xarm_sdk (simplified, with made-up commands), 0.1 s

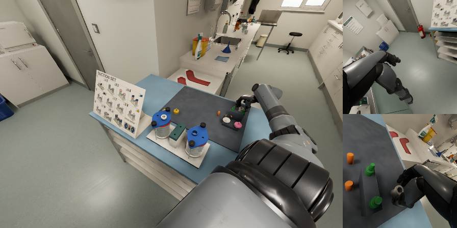R 313 -824 52, 1 0 -100, 90 -43 1, 44, tips 17 16 124, 26 77 124, 6 77 125, -13 40 66. L 371 481 404, 0 0 -100, -100 0 0, 96, tips 17 13 122, 29 -106 123, 6 -107 125, -18 -107 121. Base. Head -38 45. Camera 114 -50 627, 56 -44 -71, -62 -79 0
right.set_servo_cartesian([312.7, -824.0, 51.9, 179.6, 0.0, 64.5])
right.set_gripper_position(392)
right.move_thumb(16.5, 16.2, 123.5)
right.move_index(26.3, 77.0, 124.4)
right.move_middle(5.6, 76.9, 124.7)
right.move_ring(-13.1, 40.1, 66.5)
left.set_servo_cartesian([370.7, 481.1, 404.0, 180.0, 0.0, -90.0])
left.set_gripper_position(850)
left.move_thumb(16.9, 12.7, 121.9)
left.move_index(29.1, -106.0, 123.5)
left.move_middle(5.6, -106.9, 124.6)
left.move_ring(-18.0, -107.0, 121.0)
base.move(0.0, 0.0, 0.0)
head.move(-38.1, 45.0)

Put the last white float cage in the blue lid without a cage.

right.set_servo_cartesian([312.6, -824.0, 51.9, 179.6, 0.0, 64.5])
right.set_gripper_position(310)
right.move_thumb(16.5, 21.2, 123.5)
right.move_index(26.3, 73.0, 124.4)
right.move_middle(5.6, 71.9, 124.7)
right.move_ring(-13.1, 40.0, 66.3)
left.set_servo_cartesian([370.8, 480.9, 403.6, 180.0, 0.0, -90.0])
head.move(-38.0, 45.0)
